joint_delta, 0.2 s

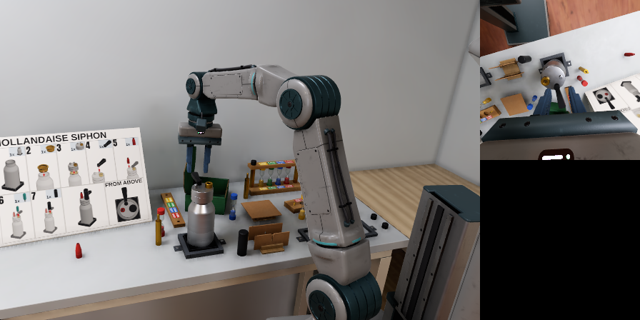R joints 65 19 4 84 2 78 28, 308 -440 240, 4 4 -100, 100 0 4, 33. Torso joints 488. Base. Camera 405 579 689, -19 -91 -38, -98 18 7

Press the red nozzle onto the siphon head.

R469502490512539454640500 B500500500
